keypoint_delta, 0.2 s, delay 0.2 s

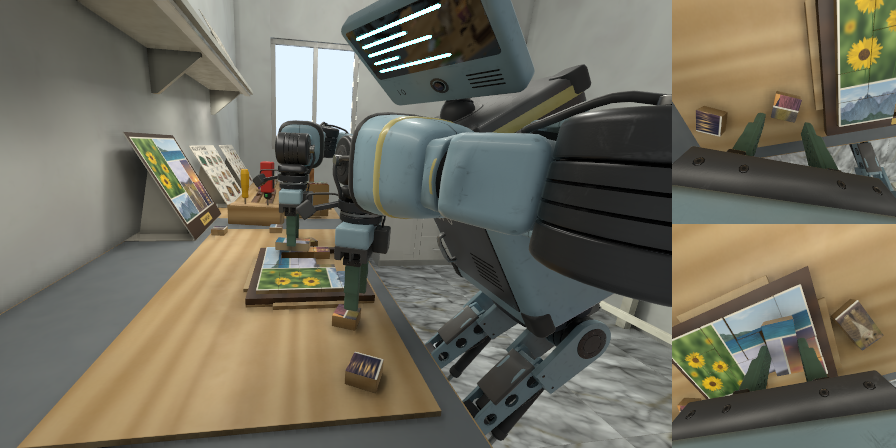R -95 219 702, 0 100 0, 1 0 100, 38. L 41 228 448, 0 100 -1, 29 1 96, 51. Base. Camera 291, 1 25 97, 100 -4 0

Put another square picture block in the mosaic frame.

R517504490509500508495500491 L500500500 B500500500
